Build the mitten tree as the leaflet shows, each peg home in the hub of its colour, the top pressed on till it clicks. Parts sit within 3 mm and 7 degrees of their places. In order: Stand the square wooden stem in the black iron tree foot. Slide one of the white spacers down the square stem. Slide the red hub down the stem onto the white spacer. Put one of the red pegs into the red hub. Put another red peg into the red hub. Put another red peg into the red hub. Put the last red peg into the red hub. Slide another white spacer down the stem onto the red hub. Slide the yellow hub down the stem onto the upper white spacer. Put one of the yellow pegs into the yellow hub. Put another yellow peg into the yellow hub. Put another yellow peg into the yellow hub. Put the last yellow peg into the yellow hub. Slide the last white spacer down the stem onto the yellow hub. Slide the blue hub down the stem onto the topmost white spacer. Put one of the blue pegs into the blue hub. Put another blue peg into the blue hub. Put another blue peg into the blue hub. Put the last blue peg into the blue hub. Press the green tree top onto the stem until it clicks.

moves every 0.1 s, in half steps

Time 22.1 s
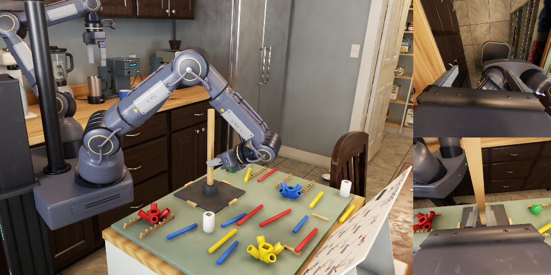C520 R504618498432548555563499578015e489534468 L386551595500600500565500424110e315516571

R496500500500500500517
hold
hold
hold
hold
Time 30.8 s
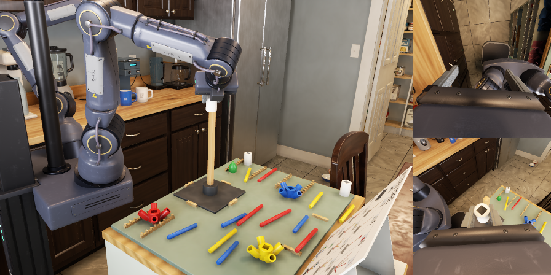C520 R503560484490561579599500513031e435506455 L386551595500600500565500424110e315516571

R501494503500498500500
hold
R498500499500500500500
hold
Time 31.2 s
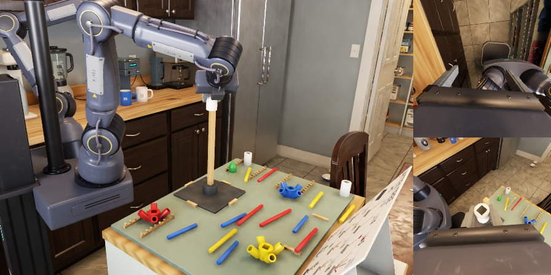C520 R503560484490561578599500513031e436506455 L386551595500600500565500424110e315516571

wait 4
R499500497
hold
hold
hold
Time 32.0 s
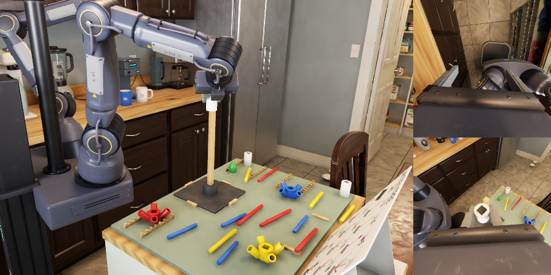C520 R503560484490561578599500513031e436506456 L386551595500600500565500424110e315516571

R498500508
R500500518
R500502534
R501502546
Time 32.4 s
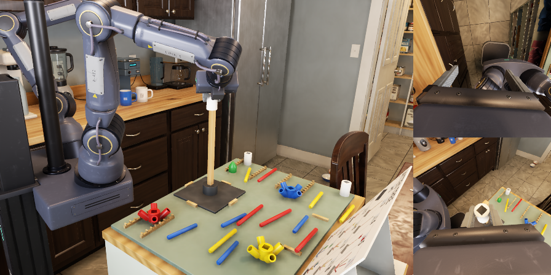C520 R504561489490561578599500513031e435506455 L386551595500600500565500424110e315516571

R502504553
R502504553
R502504544
R501506532
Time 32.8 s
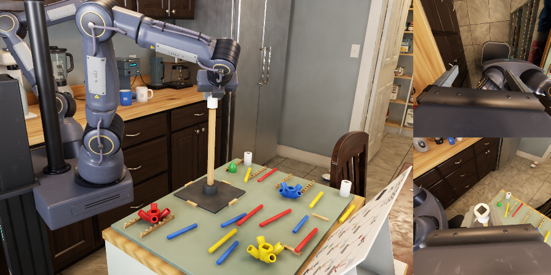C520 R504562499490561578599500513031e435506455 L386551595500600500565500424110e315516571

R500508518
R499508506
R499508502
R500510500
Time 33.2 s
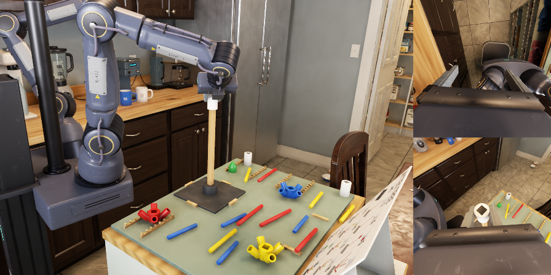C520 R504564501490561578599500513031e435506455 L386551595500600500565500424110e315516571

R498510499
R498508499
R498506499
R498504499
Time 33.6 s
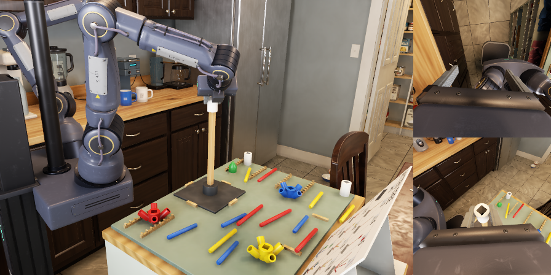C520 R504566501490561578599500513031e436506455 L386551595500600500565500424110e315516571

hold
R500500500
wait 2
R498502499
R498506499
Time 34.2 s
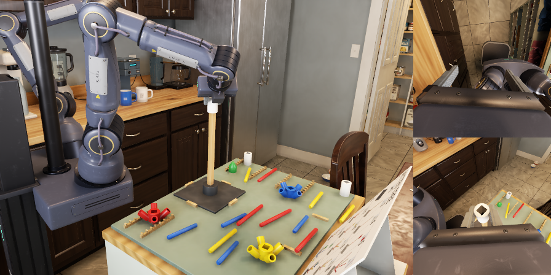C520 R505567501490561578599500513031e436506455 L386551595500600500565500424110e315516571

R498516499
R497528501
R497546501
R498562499
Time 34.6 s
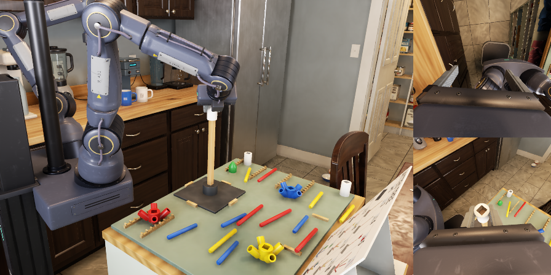C520 R504574501490561579599500513031e438506455 L386551595500600500565500424110e315516571

R498576499
R498588499
R498594499
R499596497
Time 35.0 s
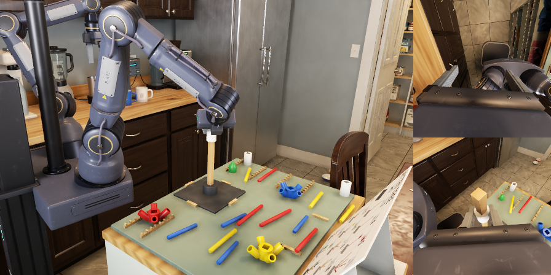C520 R504593501490561579599500513031e448508457 L386551595500600500565500424110e315516571

R498594499
R498594499
R498594499
R498592499
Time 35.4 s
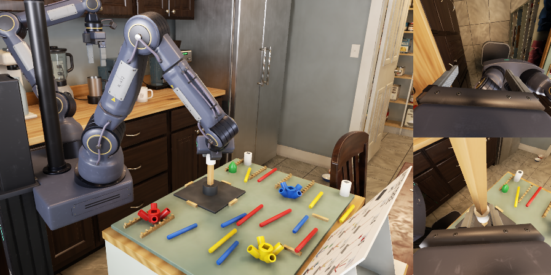C520 R504611501490561579599500513031e462514458 L386551595500600500565500424110e315516571

R498586499
R498576499
R498556499
R498538499
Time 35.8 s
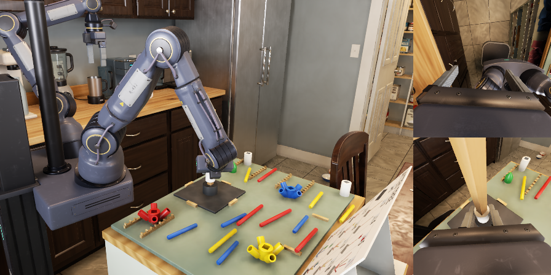C520 R504628501490561579599500513031e475521459 L386551595500600500565500424110e315516571

R498522499
R498510499
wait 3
R498500499500500500514
hold
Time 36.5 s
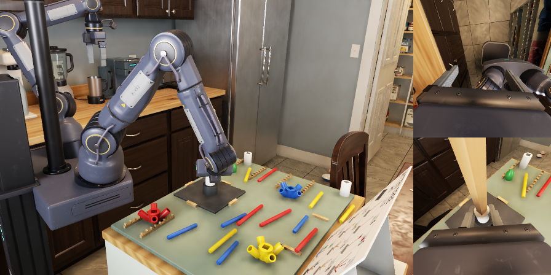C520 R504630501490561578599500513031e477523459 L386551595500600500565500424110e315516571

hold
hold
hold
hold
R499496497
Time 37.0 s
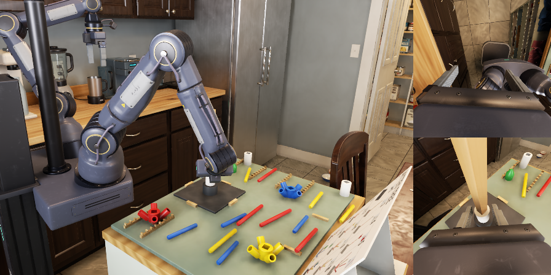C520 R504630500490561578599500513045e477524459 L386551595500600500565500424110e315516571

R500494496
R500488487
R500482478
R502476470
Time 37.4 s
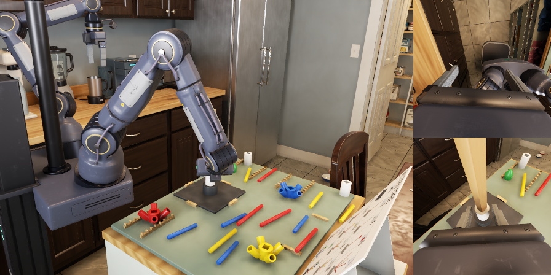C520 R505629499490561578599500513045e476522458 L386551595500600500565500424110e315516571

R503472463
R502470462500494500500
R497472462500484500500
R492476464498474499500
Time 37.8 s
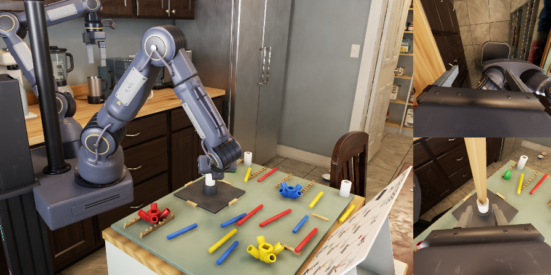C520 R505622490486561578598500518045e473521457 L386551595500600500565500424110e315516571

R487478464496468498500
R480482465496464500500
R474486464496462500500
R469490465496462498495
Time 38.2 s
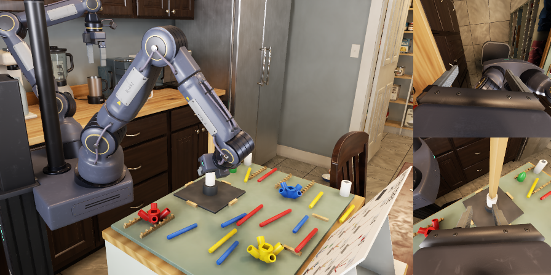C520 R502619483470563571592500539045e473521457 L386551595500600500565500424110e315516571

R467492469496462498500
R464494470496462498500
R461498471496462498500
R460500472497462496500
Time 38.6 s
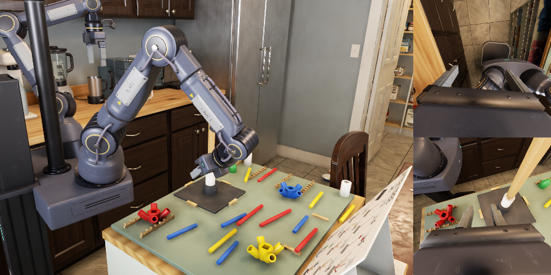C520 R495618477453566559578500562040e473521457 L386551595500600500565500424110e315516571

R460500472497462496500
R460502472496462498500
R460504472496462498500
R459504474497462496500
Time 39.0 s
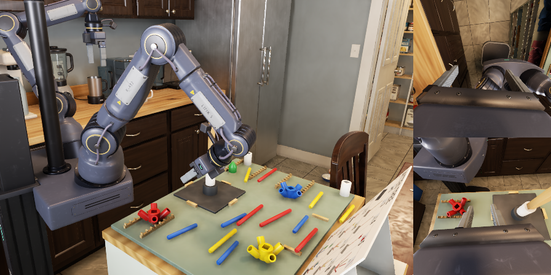C520 R487618471440568542558500581040e472519458 L386551595500600500565500424110e315516571

R461506475498464495500
R461508475497462496500
R462510473497462496500
R464512474497462496500
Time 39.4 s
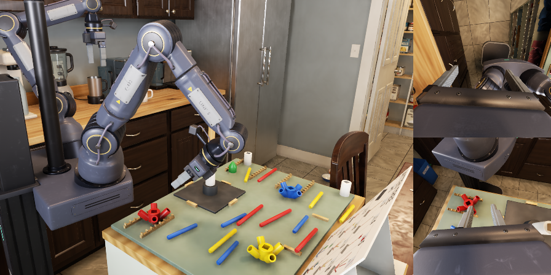C520 R478620465432570522531500595040e469518459 L386551595500600500565500424110e315516571

R466514475498462495500
R466518478500462496500
R470524480500462496500
R478526482500466496500
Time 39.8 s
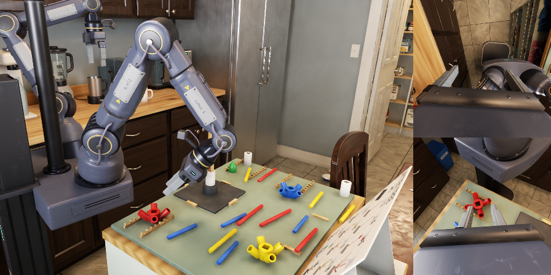C520 R471624460431573502503500600040e468517460 L386551595500600500565500424110e315516571

R485526485499470497500
R491522491499476497500
R496516495499482497500
R498508499
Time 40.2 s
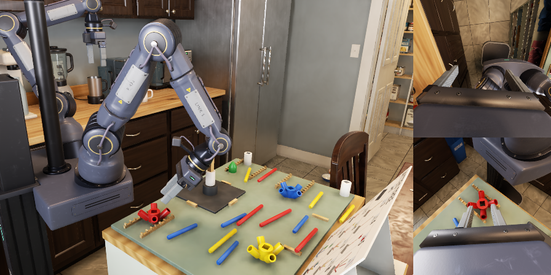C520 R469629458433574491486500599040e470517461 L386551595500600500565500424110e315516571

R498504499500496500500
hold
hold
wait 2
R500502500
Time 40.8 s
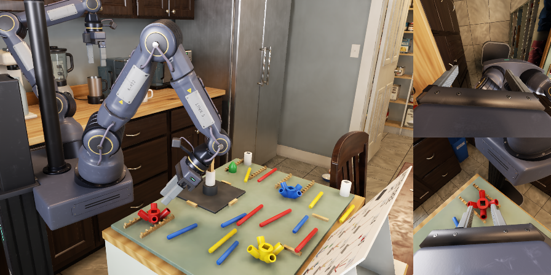C520 R469630458434574489483500599040e471518461 L386551595500600500565500424110e315516571

R499508502
R499518502501502498500
R498528499
R498532499
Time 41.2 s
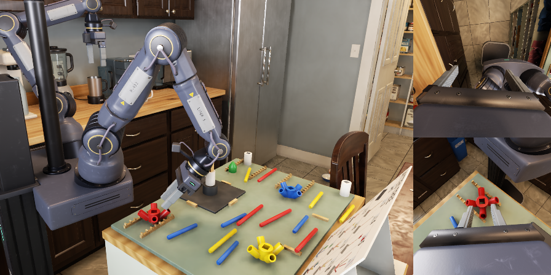C520 R470633458434575489484500599040e473520462 L386551595500600500565500424110e315516571

R500534500
R500532500
R498526499
R498518499
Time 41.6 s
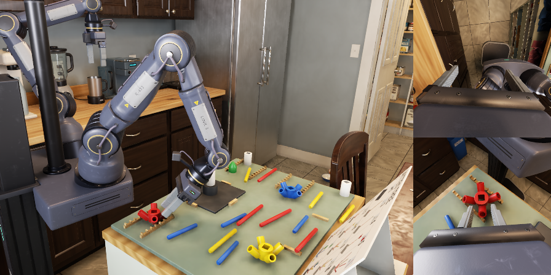C520 R470640458434574489484500599040e479524462 L386551595500600500565500424110e315516571

R500510500
hold
hold
R498498499500500500460
hold
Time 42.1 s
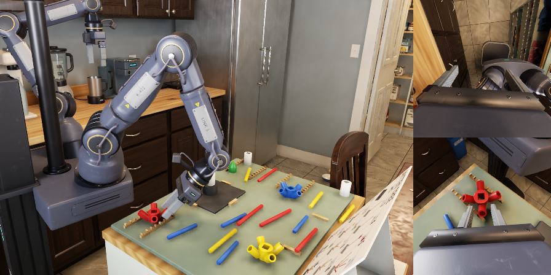C520 R470642458434574489484500599040e480525463 L386551595500600500565500424110e315516571

hold
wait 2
R497500501
hold
hold
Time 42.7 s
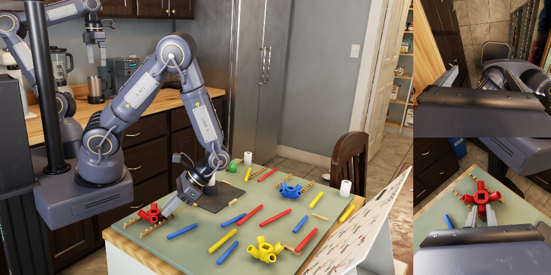C520 R470641458434574489484500599019e480525463 L386551595500600500565500424110e315516571

R498494499
R498488499
R498478499
R496468498500498500500
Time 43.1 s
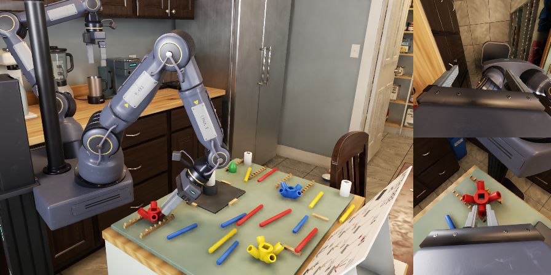C520 R470640458434575489484500599019e478523462 L386551595500600500565500424110e315516571

R494460494500486500500
R488458489500474500500
R479460484499468502500
R473464483499464502500
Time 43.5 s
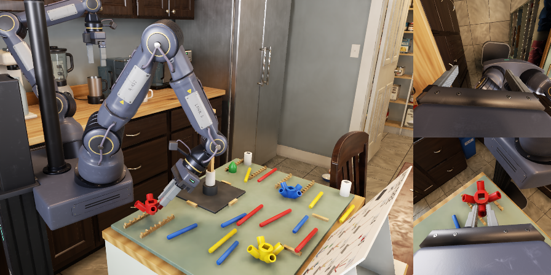C520 R467631456437575480469500595019e470517462 L386551595500600500565500424110e315516571

R469466486499462502500
R467468494499462502500
R469468504499462502500
R470466509499462502500
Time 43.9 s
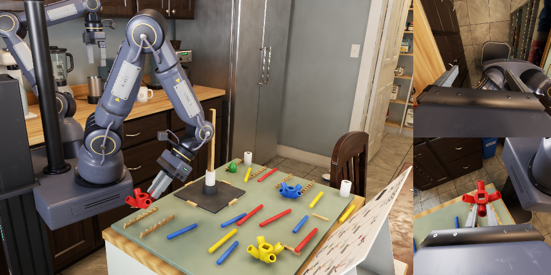C520 R462625455443574464447500585019e460512462 L386551595500600500565500424110e315516571

R475466516499462502500
R481468524499462502500
R486468531499462502500
R491468534499462502500
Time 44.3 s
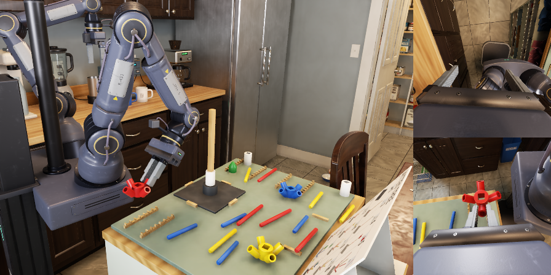C520 R457618459455573449426500567019e452509461 L386551595500600500565500424110e315516571

R496470534499464502500
R497470535497464501500
R500470538498462499500
R504468540500462500500
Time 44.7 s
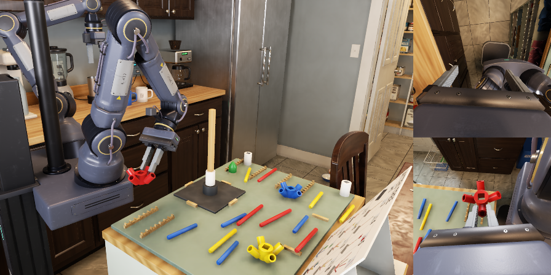C520 R457612466470572438410501544019e450508461 L386551595500600500565500424110e315516571

R509468543499462502500
R511468544499464502500
R514466546499464502500
R514466546500462500500
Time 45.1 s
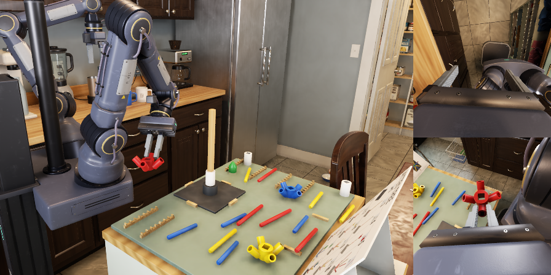C520 R459604477491572431401500514019e450507463 L386551595500600500565500424110e315516571

R518464548500462500500
R519464549500464500500
R523462551500464500500
R526460554500462500500
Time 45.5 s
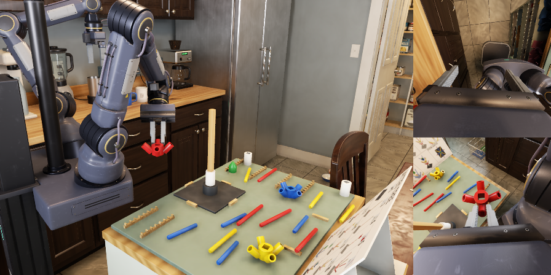C520 R464596488509572431401501487019e451507466 L386551595500600500565500424110e315516571

R529456556500462500500
R532454555500462500500
R536450555500462500500
R542446558500462500500
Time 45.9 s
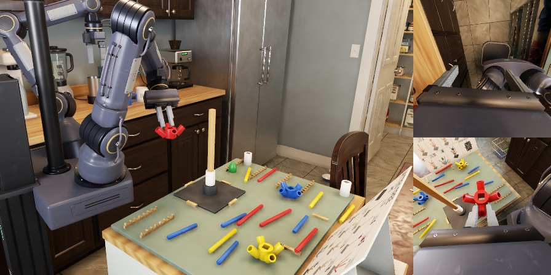C520 R471586500528572437409500460019e452507468 L386551595500600500565500424110e315516571

R547442557502462501500
R552436555502462501500
R557432550503462499500
R561430543503464499500
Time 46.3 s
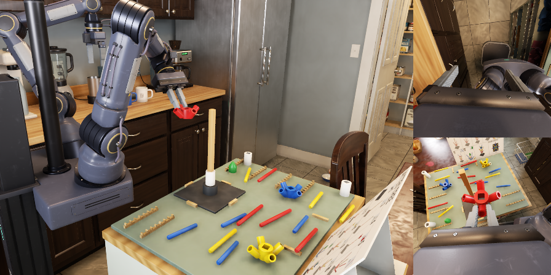C520 R482573512543573448423500436019e451507468 L386552595500600500565500424110e315516571

R558436531502468501500
R548448516500474500500
R532466508501482498500
R515482501501492498500
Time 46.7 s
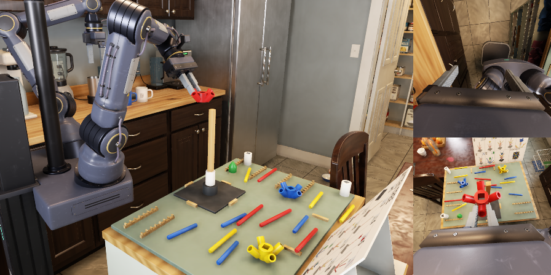C520 R491563517551574457436500423019e450507465 L386552595500600500565500424110e315516571

R505492498
R503496499500498500500
hold
R499500497
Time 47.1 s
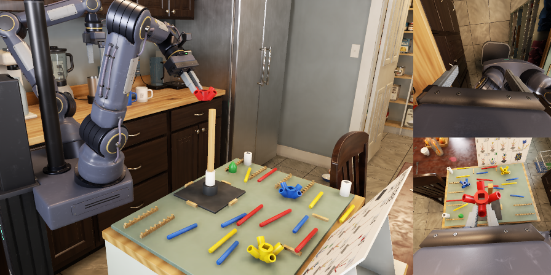C520 R493561517553574458438500422019e450507465 L386551595500600500565500424110e315516571

hold
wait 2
R502500492
R505502482500502500500
R512504468
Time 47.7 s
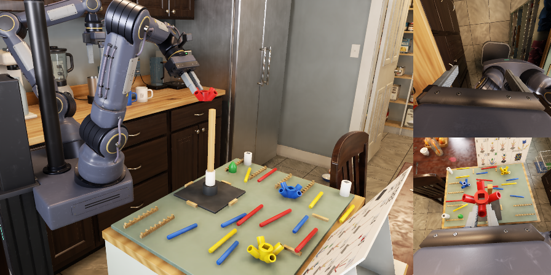C520 R493562516553574458437500422019e449507464 L386552595500600500565500424110e315516571

R516504457
R519506451
R520506449500502500500
R517506459
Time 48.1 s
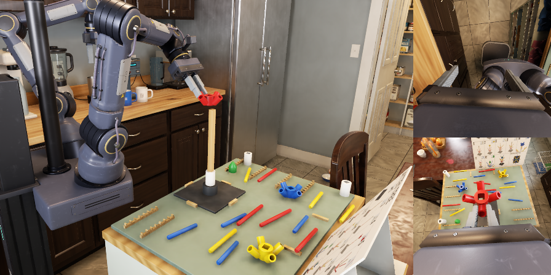C520 R497563507552574458437500422019e444507457 L386551595500600500565500424110e315516571

R511506470
R506508485
R501508494
R499510497
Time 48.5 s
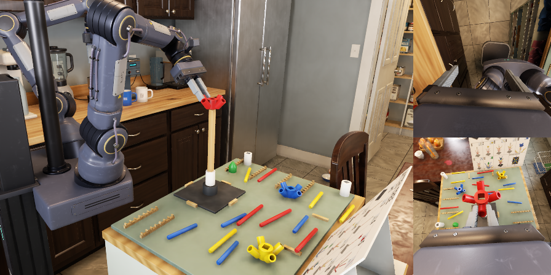C520 R499565502552574457436500423019e442507455 L386551595500600500565500424110e315516571

R499510497
R501510498
R500508500
R498506499
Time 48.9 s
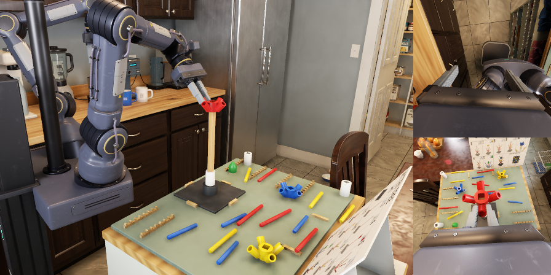C520 R499567502552574457436500423019e442507455 L386551595500600500565500424110e315516571

R498504499
hold
hold
hold
R498504499
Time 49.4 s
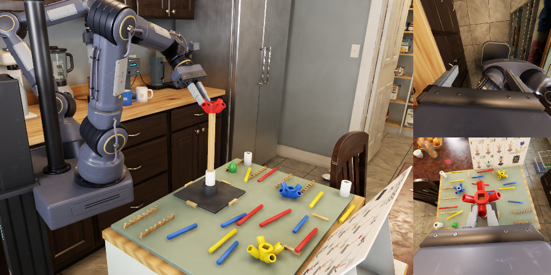C520 R499568502552574457436500423019e442507455 L386551595500600500565500424110e315516571

R498510499
R498522499
R500534500500498500500
R500556500
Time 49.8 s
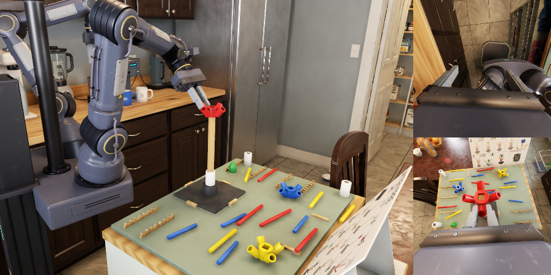C520 R499572502552574457437500423019e443507456 L386551595500600500565500424110e315516571

R500574500
R498592499
R498602499
R498602499
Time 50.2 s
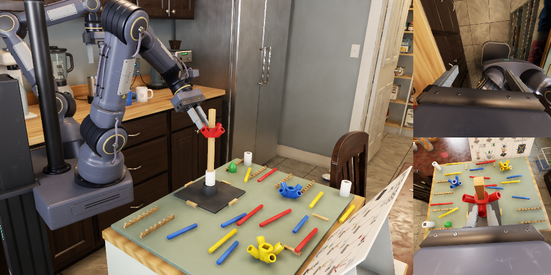C520 R499591502552574457437500422019e450507463 L386551595500600500565500424110e315516571

R498602499e560516550
R498598499
R499590497
R498570499
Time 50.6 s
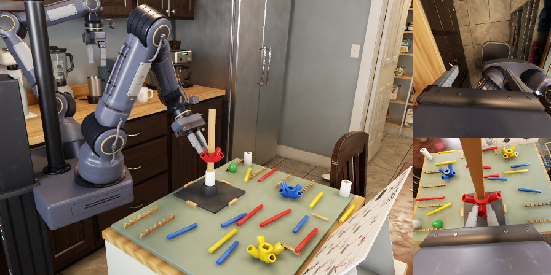C520 R499612502552574458437500422019e463511474 L386551595500600500565500424110e315516571

R498548499
R498528499
R499512497
hold
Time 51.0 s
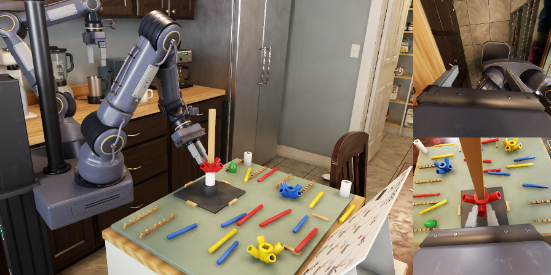C520 R499619502552574458437500422019e467514479 L386551595500600500565500424110e315516571

R498500499
hold
hold
R499500497500500500515
hold
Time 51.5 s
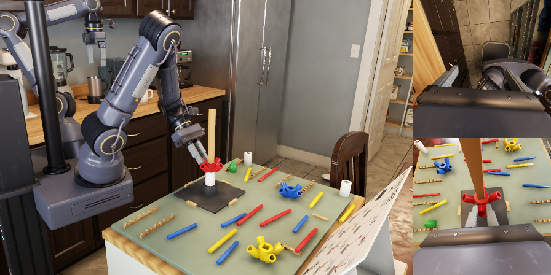C520 R499619502553574458437500422019e468514479 L386552595500600500565500424110e315516571

hold
hold
hold
hold
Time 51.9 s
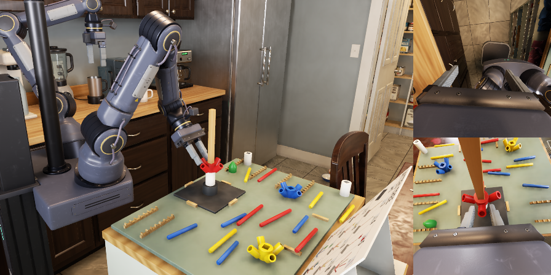C520 R499619502552574458437500422034e468514479 L386552595500600500565500424110e315516571

R497498501
R494494503
R490486506
R485476510
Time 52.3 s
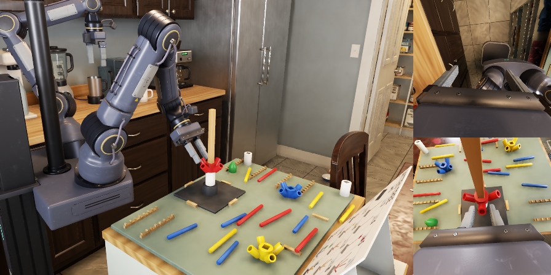C520 R498617503552574458437500422034e467514479 L386551595500600500565500424110e315516571

R481470515
R477468517501504503500
R488468519504508505500
R508474520507514508500
